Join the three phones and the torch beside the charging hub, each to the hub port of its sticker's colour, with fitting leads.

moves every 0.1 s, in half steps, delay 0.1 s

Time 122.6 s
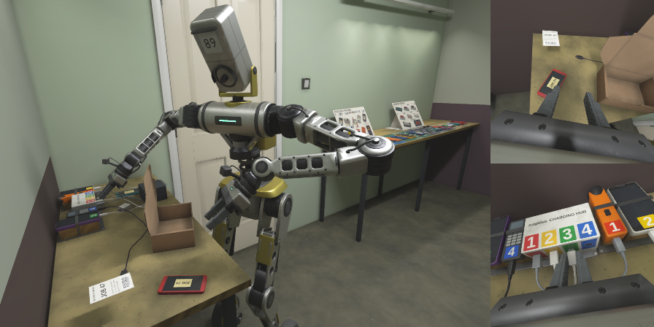C517 R332620522438568461447500585015e403545592 L469595414425564483477500597046e581550414

R484500491
R481500488499500503500
R478500486498500505500
R473500484
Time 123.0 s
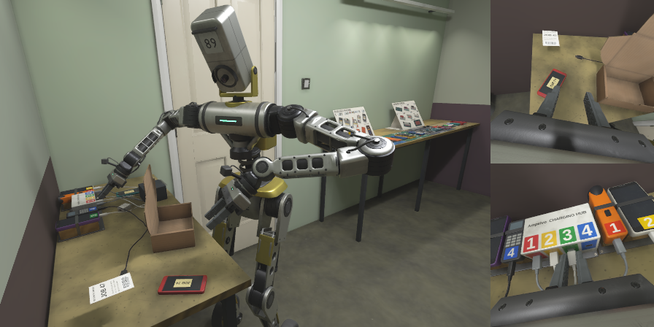C517 R331620522438569461447500585015e402545592 L470595415425564483477500597046e581550414

R471500483498500505500
R467500480496500506500
R465500479
R462500477496498508500
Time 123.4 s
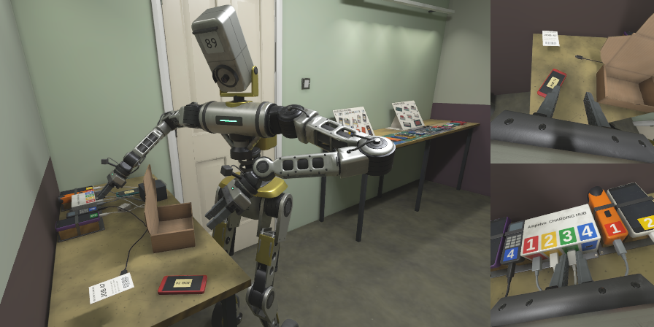C517 R331620521438568461447500585015e402546592 L470595415425564483477500597046e581550414

R497506499502500499500
hold
hold
R500506500499500498500
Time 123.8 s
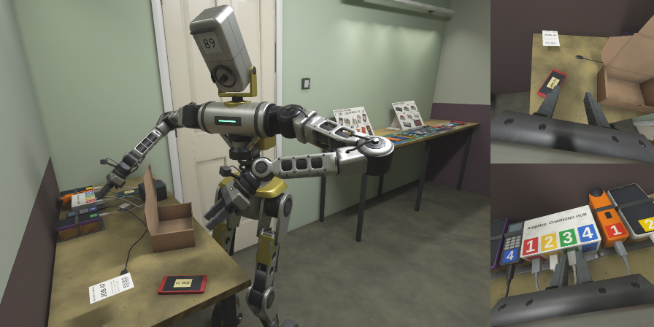C517 R330620521437568462447499585015e402546592 L469595414425564483477500597046e581550414

hold
hold
R503506501
R503506503
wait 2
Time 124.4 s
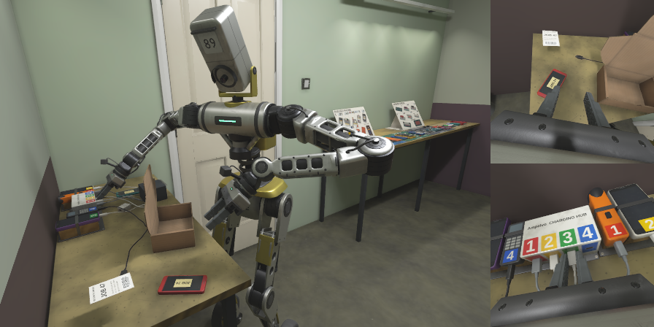C517 R330620521437568461447500585015e402546592 L469595414425564483477500597046e581550414

R500500500500500500500
hold
hold
hold
R500500500500500500511
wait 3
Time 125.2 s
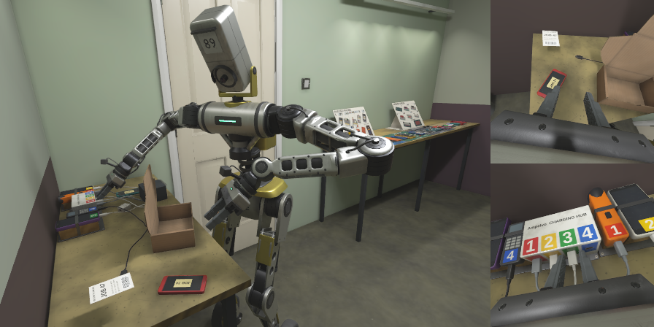C517 R330620521438568461447500585026e402546592 L469595414425564483477500597046e581550414

R505492502
R514474510501500497500
R530458502501494497500
R550452467503478497500
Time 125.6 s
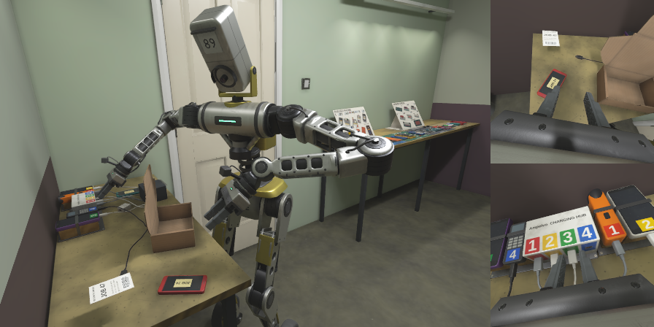C517 R331617522438568461447500585026e403544593 L469595414425564483477500597046e581550414

R563460433504464494503
R568482406506454492500
R568496393506448494500
R567502389507446495500
